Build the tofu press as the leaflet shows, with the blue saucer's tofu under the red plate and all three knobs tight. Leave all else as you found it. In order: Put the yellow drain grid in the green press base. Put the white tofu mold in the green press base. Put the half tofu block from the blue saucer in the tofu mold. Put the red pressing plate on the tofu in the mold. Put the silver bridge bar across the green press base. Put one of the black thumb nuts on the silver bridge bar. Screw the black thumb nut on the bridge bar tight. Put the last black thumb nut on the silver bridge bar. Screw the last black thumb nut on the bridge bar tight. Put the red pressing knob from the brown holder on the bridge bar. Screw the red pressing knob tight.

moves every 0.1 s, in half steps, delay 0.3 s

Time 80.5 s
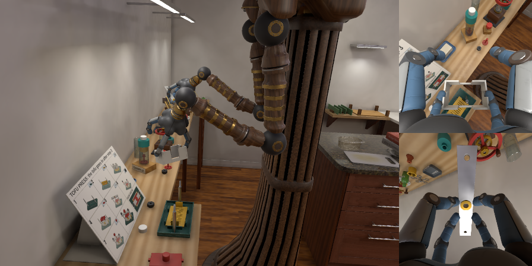C518 R461597710433564537426441468044t500468678i533502678m502532677r469498677e595598649 L466609553465579550522455587159t500587680i575500679m504408679r407504679e584599530

Rt502513494 L530504453498470506500
Rt502513494 L530506453498470506500
Rt502513494 L528506453498472506500
Rt502513494 L528506453500472508500e573470518
Rt502513494 L528508453502470508500e580464506
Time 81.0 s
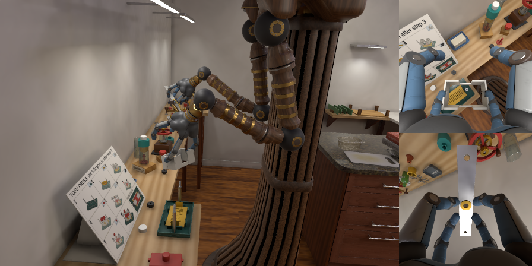C518 R461597710433564537426441468044t500468678i533502678m502532677r469498677e595598649 L473610539450579536498457590159t500587680i575500679m504408679r407504679e603594533

Rt502513494 L530514453502470510500e584456494
Rt502513494 L530522453503472512500e584452496
Rt502513494 L530532453503472512500e580450504
Rt502513494 L530540453503472512500e574450508
Rt502513494 L528548455505472512500e561454515
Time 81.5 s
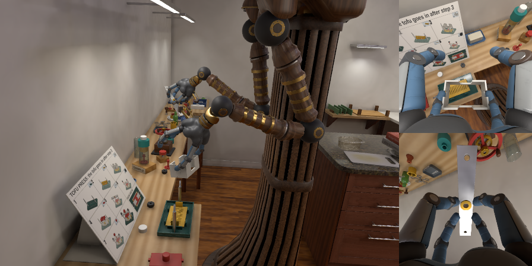C518 R461597710433564537426441468044t500468678i533502678m502532677r469498677e594598649 L480613526436574522477455586159t500587680i575500679m504408679r407504679e624584534

Rt502513494 L524554457505474514500e549460512
Rt502513494 L514558463503478512500e530474509
Rt502513494 L501560472504484510500
Rt502513494 L483562481504488506500
Rt502513494 L468566490502494504500e468526496
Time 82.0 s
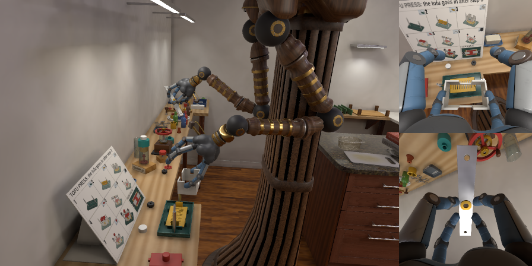C518 R461597710432564537426441468044t500468678i533502678m502532677r469498677e594598649 L485626514424565508463447576159t500587680i575500679m504408679r407504679e638573537

Rt502513494 L460562498e463530480
Rt502513494 L464554502e463528484
Rt502513494 L472542503e468524494
Rt502513494 L482528501e476516499
Rt502513494 L490514502e486510501
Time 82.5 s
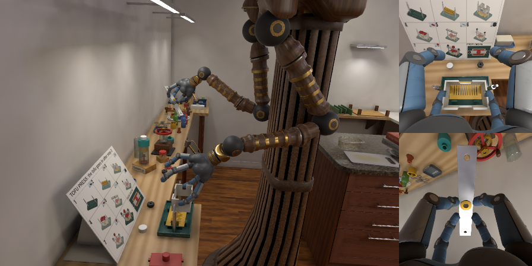C518 R461597710433564537426441468044t500468678i533502678m502532677r469498677e594598649 L477643512421562505461444574159t500587680i575500679m504408679r407504679e631579534

Rt502513494 L498504500e494504502
Rt502513494 Le500500502
Rt502513494
Rt502513494
Rt502513494
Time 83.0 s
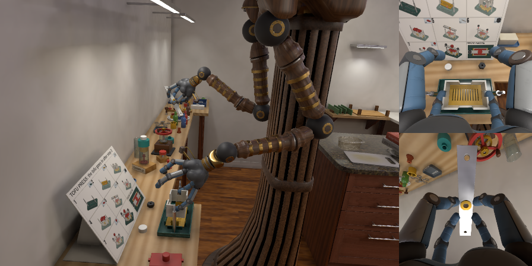C518 R461597710433564537426441468044t500468678i533502678m502532677r469498677e594598649 L474647512422562505461445574159t500587680i575500679m504408679r407504679e628582534

Rt502513494
Rt502513494
Rt502513494
Rt502513494
Rt502513494
Rt502513494
Rt502513494
Rt502513494
Rt502513494
Rt502513494
Rt502513494
Rt502513494
Rt502513494
Rt502513494
Rt502513494
Rt502513494 L502500500
Rt502513494 L502504498
Rt502513494 L500508498500498500500
Rt502513494 L500514498
Rt502513494 L500522498
Rt502513494 L500526498
Rt502513494 L502526498
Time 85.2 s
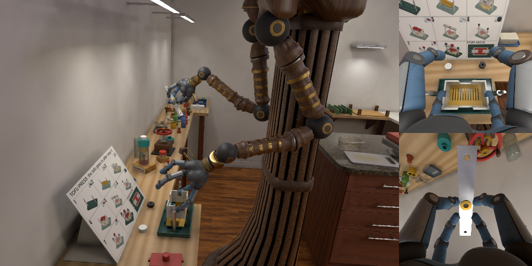C518 R461597710433564537426441468044t500468678i533502678m502532677r469498677e595598649 L474649512422562504460445573159t500587680i575500679m504408679r407504679e627582535

Rt502513494 L502520498
Rt502513494 L502514498
Rt502513494 L502508500
Rt502513494 L504504500
Rt502513494
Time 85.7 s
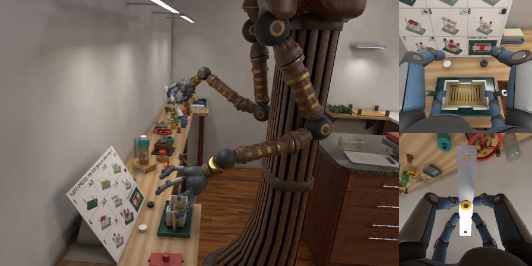C518 R461597710433564537426441468044t500468678i533502678m502532677r469498677e594598649 L473655511421562504460445573159t500587680i575500679m504408680r407504679e626583533

Rt502513494
Rt502513494
Rt502513494
Rt502513494
Rt502513494
Rt502513494
Rt502513494
Rt502513494
Rt502513494
Rt502513494
Rt502513494
Rt502513494 Lr506496501
Rt502513494 Lt500505500i508500501m496501501r501496501
Rt502513494 Lt500511500i521500501m496492501r492496501
Rt502513494 L500502500502500500500t500520499i528500500m496486500r486496500
Rt502513494 Lt500514499i522500498m496487499r487496499
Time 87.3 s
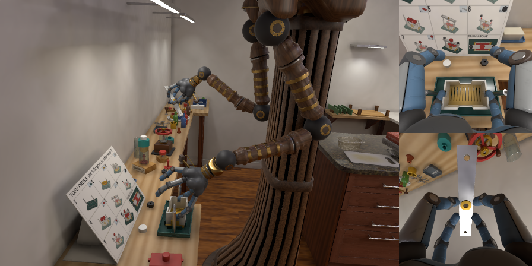C518 R461597710433564537426441468044t500468678i533502678m502532677r469498677e595598649 L474656511422562504460445573159t500587680i575500680m505408680r408505679e626583533

Rt502513494 Li512500498m497491498r491497498
Rt502513494 L502498498t500502499m497494498r495497498
Rt502513494 Lr498498499
Rt502513494 Lr501500500
Rt502513494 Lr502501501
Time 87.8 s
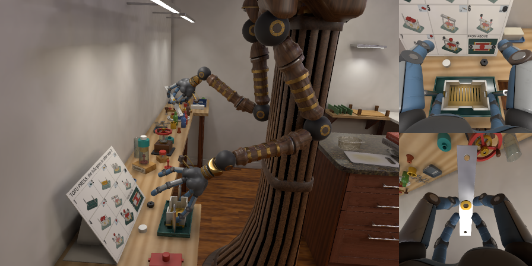C518 R461597710433564537426441468044t500468678i533502678m502532677r469498677e594598649 L474656511422562505460444573193t500606679i606500679m501393679r392500679e625583533

Rt502513494 Lm499500500r502501501
Rt502513494 L502498500m499501500
Rt502513494 L500496500m500502500
Rt502513494 L498496500
Rt502513494 L498496500m500502501
Rt502513494 L500496500m501501501
